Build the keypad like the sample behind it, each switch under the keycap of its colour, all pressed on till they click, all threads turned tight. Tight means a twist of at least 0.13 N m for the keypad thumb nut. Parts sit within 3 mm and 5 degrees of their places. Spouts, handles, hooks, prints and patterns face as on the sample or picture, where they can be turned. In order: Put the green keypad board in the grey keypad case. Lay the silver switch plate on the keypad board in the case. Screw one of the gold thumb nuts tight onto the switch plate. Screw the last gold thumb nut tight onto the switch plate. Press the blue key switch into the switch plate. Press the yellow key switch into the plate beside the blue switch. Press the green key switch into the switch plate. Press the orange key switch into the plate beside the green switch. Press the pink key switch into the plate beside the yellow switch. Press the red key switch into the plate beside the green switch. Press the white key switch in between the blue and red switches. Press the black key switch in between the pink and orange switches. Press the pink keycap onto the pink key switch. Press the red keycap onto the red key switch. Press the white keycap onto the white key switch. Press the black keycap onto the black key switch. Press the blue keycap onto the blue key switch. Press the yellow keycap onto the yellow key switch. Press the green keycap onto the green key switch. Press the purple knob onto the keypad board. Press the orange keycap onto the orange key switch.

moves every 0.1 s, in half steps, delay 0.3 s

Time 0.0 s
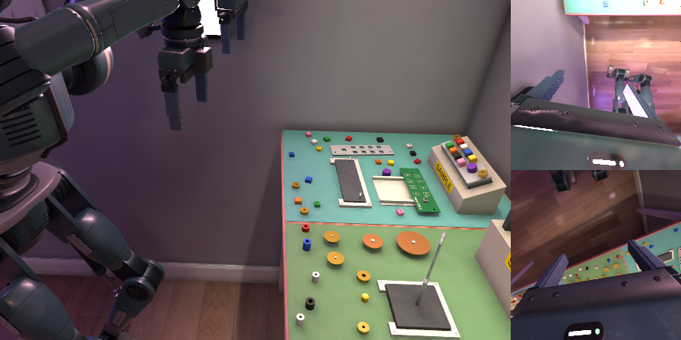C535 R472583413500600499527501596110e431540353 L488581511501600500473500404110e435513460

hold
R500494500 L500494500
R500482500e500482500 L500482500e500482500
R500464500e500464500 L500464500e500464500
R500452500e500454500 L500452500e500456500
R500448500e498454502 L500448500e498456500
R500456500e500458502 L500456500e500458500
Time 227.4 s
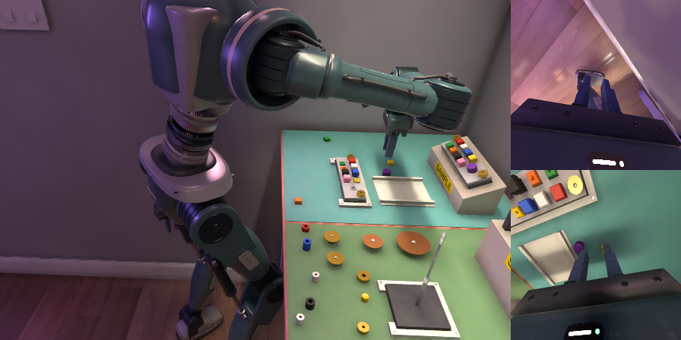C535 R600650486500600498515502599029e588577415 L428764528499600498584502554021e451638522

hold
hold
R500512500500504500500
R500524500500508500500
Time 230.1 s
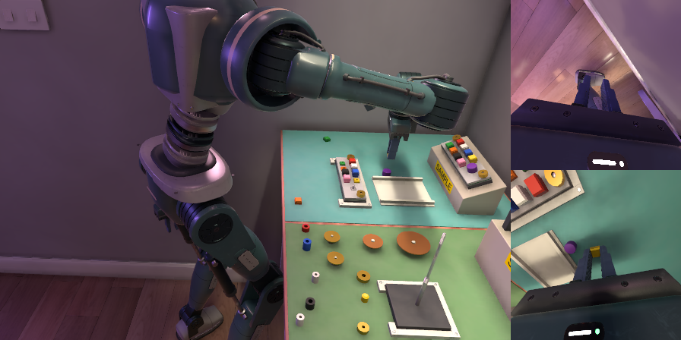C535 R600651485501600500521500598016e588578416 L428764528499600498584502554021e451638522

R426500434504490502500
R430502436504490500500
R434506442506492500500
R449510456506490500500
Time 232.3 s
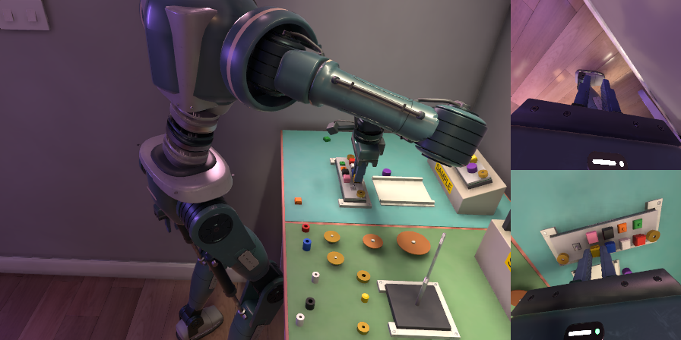C535 R572653460501600510504490599016e579576383 L428764528499600498584502554021e451638522

hold
hold
R500498500498500500500
R500492500488500500500
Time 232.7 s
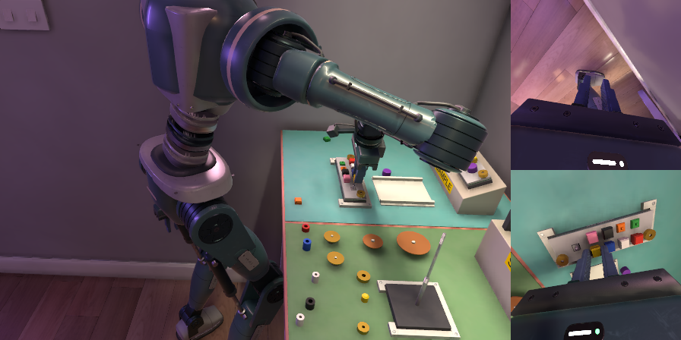C535 R572653460502598519504481598020e577576379 L427764528499600498584502554021e451638522

R502486500478500503500e523494537
R502488500474500503500
R500494500476500501500
R500498500486500500500
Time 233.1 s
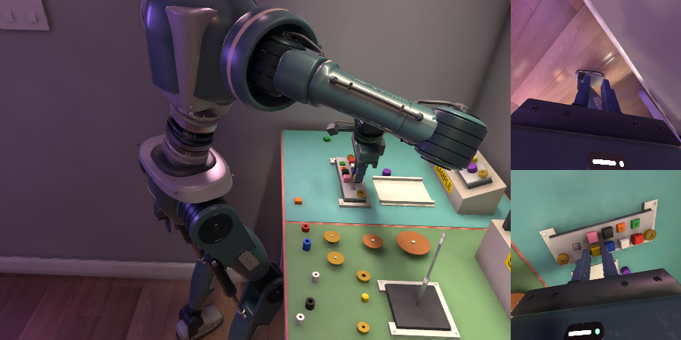C535 R572652460502599513504487599020e578576380 L428764528499600498584502554021e451638522

R500500500
hold
R498500500500500500487
hold
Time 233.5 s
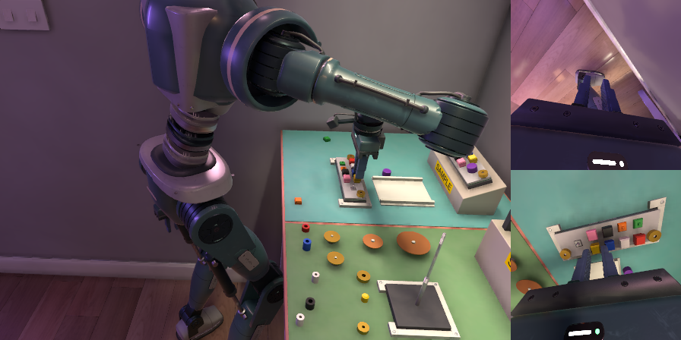C535 R572650460501600499504501600020e582575388 L428764528499600498584502554021e451638522

R500500500
hold
R500502500
R500506500
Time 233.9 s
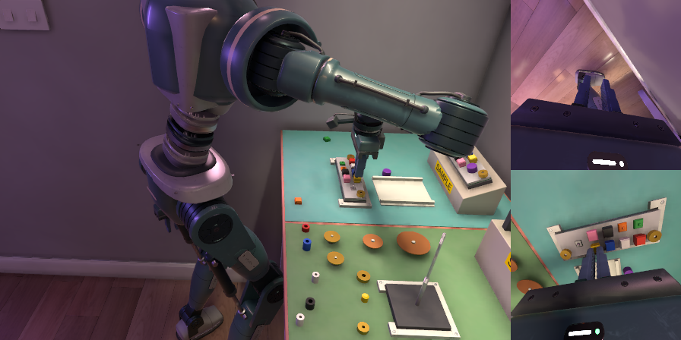C535 R572650460501600499504501600005e582575389 L428764528499600498584502554021e451638522

R500512500
R500516500
R500518500
R500528500
R500534500
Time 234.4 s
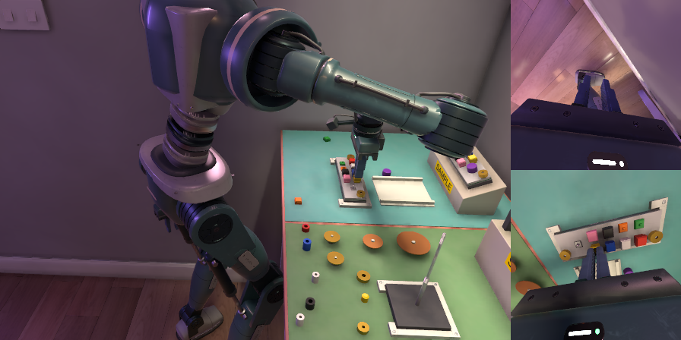C535 R572652460500600499504501600005e582576389 L428764528499600498584502554021e451638522

R500536498
hold
hold
R500516500
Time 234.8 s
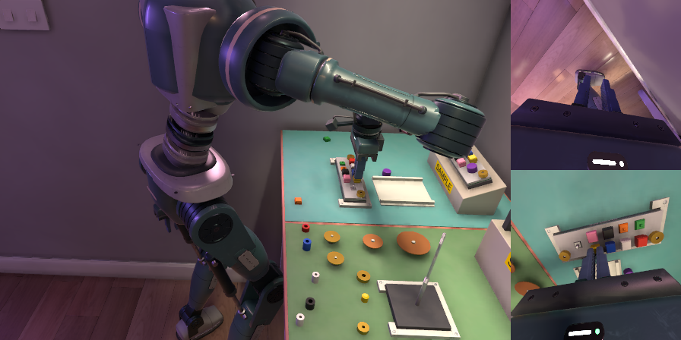C535 R572652460501600499504501600005e582576389 L428764528500600498584501554021e451638522

R500498502
R498484512
R495472528502500500524
R490476558500494500500
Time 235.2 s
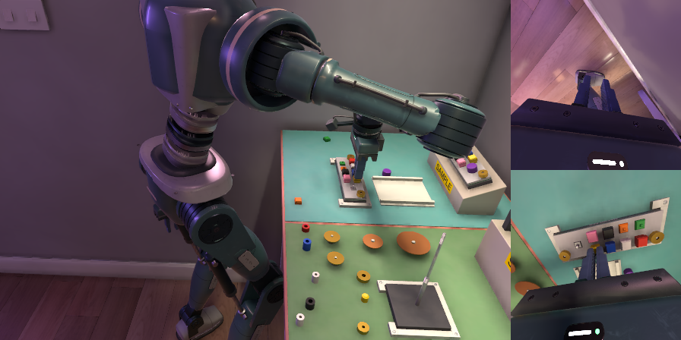C535 R572652460501600499504501600005e582576389 L427764528499600498584502554021e451638522

R487488588500486500500
R485496604500482500500e523506609
R483498609500482500500
R481500607500484500500
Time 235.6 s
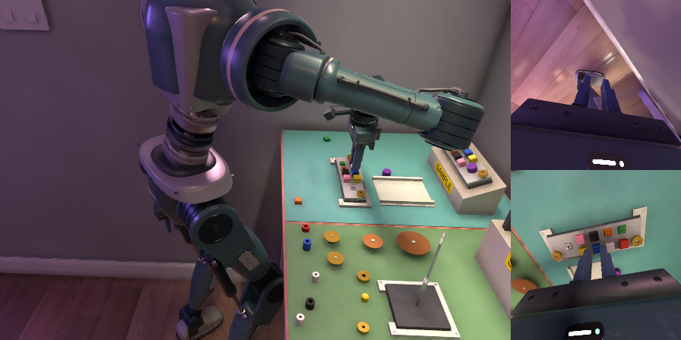C535 R570648469500600499501501600021e585576395 L428764528499600498584502554021e452638522

R483500607502484500500
R483500609502482500500
R483502607500482500500
R483512603500484498500
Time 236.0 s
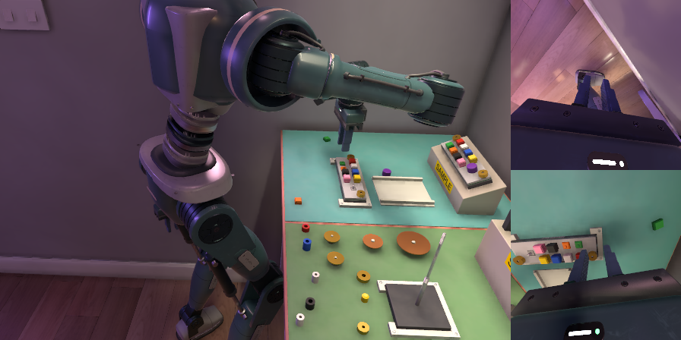C535 R567647492500600499488501599029e588578419 L428764528499600498584502554021e452638522

R485522592502484498500
R490532564502482500500
R495534534502484500500
R498524512502490500500
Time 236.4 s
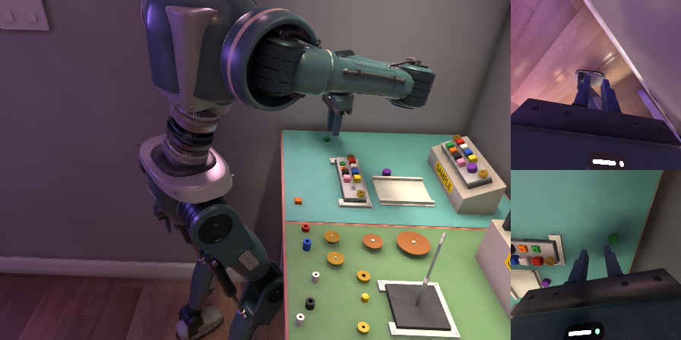C535 R563649515501600498475502597029e583580442 L428764528499600498584502554021e451638522

hold
hold
R502500500
R502502500
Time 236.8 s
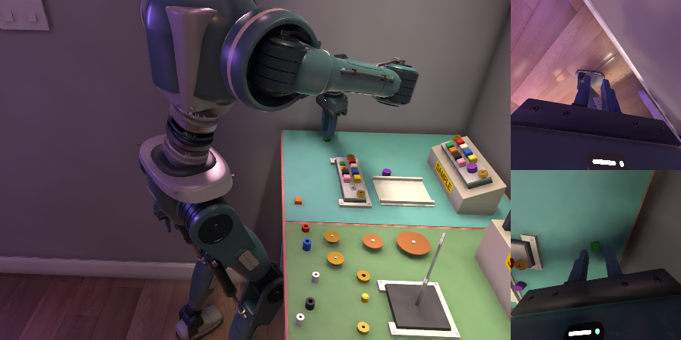C535 R562654522501600499466501594029e579583452 L428764528499600498584502554021e451638522

R502512500500502500500
R500524498
R500524500
R500518500
R500512500
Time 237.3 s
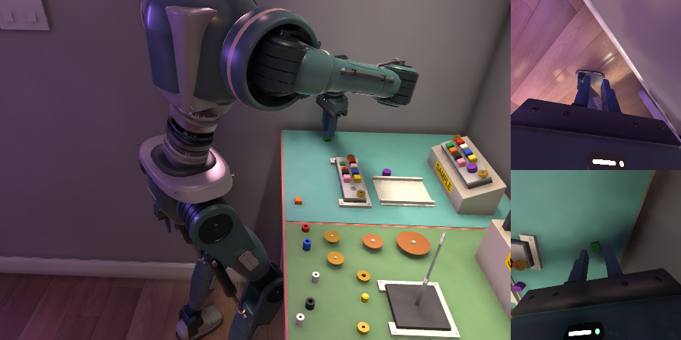C535 R562655522501600499466501594029e579584451 L428764528499600498584502554021e451638522

R500506500
R500502500
R500500500500500500484
hold
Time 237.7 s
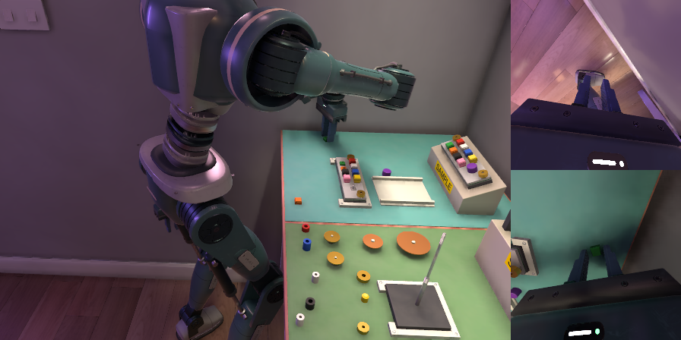C535 R562660522501600499467501594029e578586452 L428764528499600498584502554021e451638522

R500500500
hold
hold
R500500500500500500495
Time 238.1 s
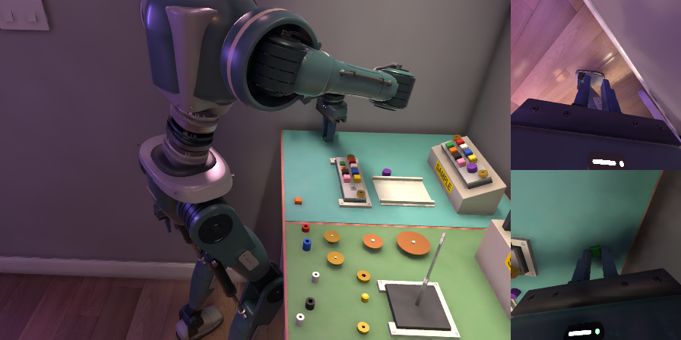C535 R562660522501600499467501594017e578586452 L428764528499600498584502554021e451638522

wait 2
R500482500
R500462494500502500500
R503450472500510500500
R506448446500516500500
R510462424500520500500
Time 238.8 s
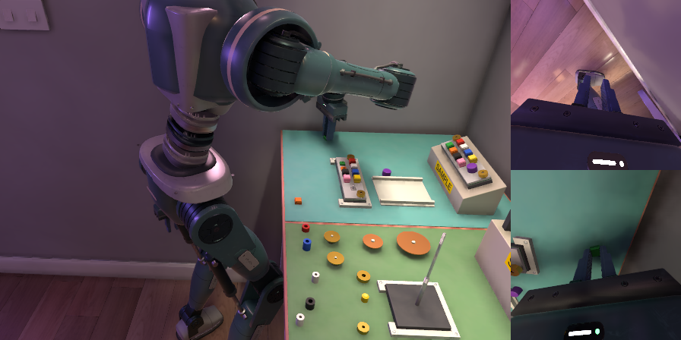C535 R562657522501600500467501594016e578585452 L428764528499600498584502554021e451638522

R509482412498520500500
R509494402498520500500
R511500404498520500500
R509504408500520502500
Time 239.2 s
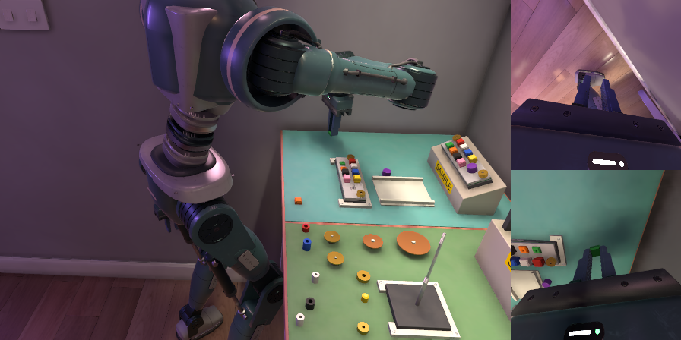C535 R564648509501600500479500598016e584580441 L428764528499600498584502554021e451638522

R509506414500520500500
R508510434498520500500
R505512458498518500500
R501508478498512500500
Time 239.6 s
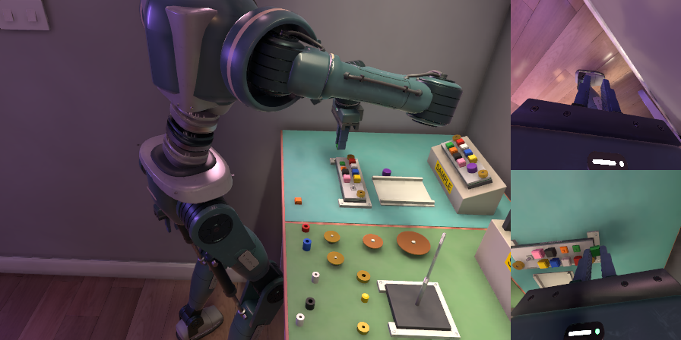C535 R566648488501600500494500600016e588579421 L428764528499600498584502554021e451638522

hold
hold
hold
R500508500
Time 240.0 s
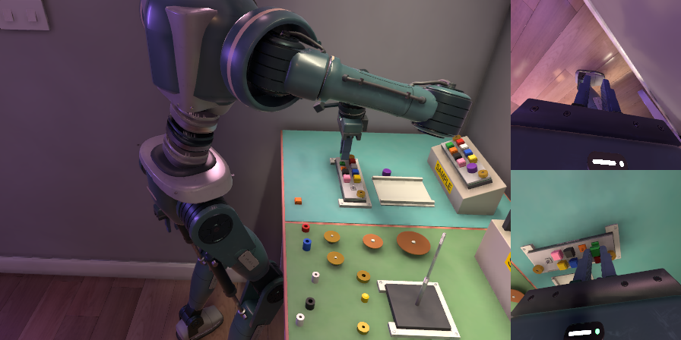C535 R567650480501600499505501600016e587579411 L428764528499600498584502554021e451638522

R500514498502500500500
R500512498
R502508500
R500508502
R500508500
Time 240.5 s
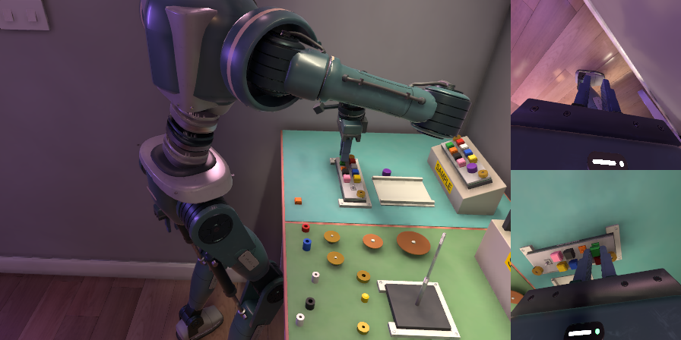C535 R566651480501600499505501600016e587580410 L428764528499600498584502554021e451638522

R498508500
hold
hold
R500502500
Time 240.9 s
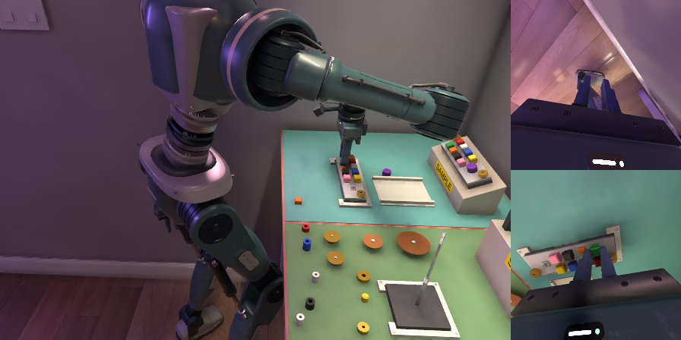C535 R567653480501600499505500600016e587581410 L428764528499600498584502554021e451638522

R502500500500500500510
R502500500500500500504
R500498500
R498490500
R496484500
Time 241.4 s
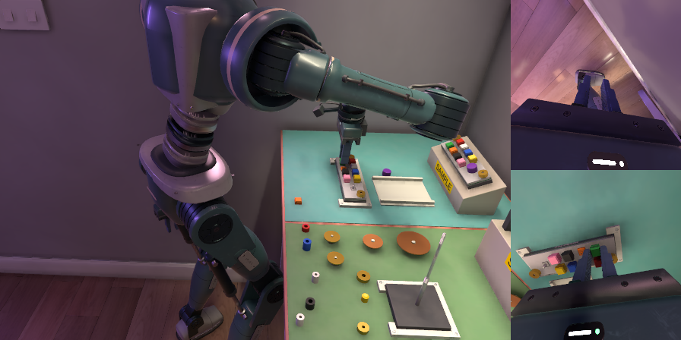C535 R567653480501600499505500600023e587581410 L428764528499600498584502554021e451638522

R498488500
hold
hold
R500500500500500500487
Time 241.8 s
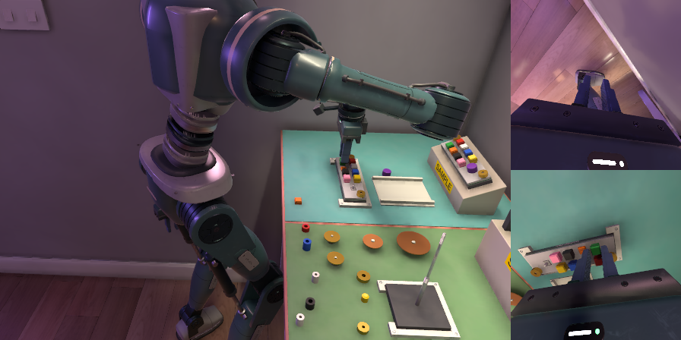C535 R566651480501600500505500600020e587580410 L428764528499600498584502554021e451638522

hold
hold
hold
R500502500
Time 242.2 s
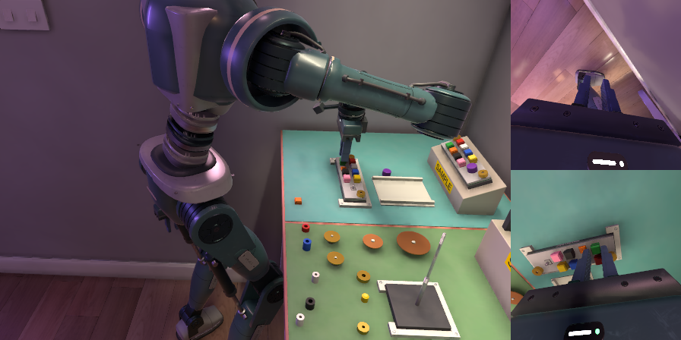C535 R566651480501600500505500600015e587580410 L428764528499600498584502554021e451638522

R500506500
R500512500
R500516500
R500518500
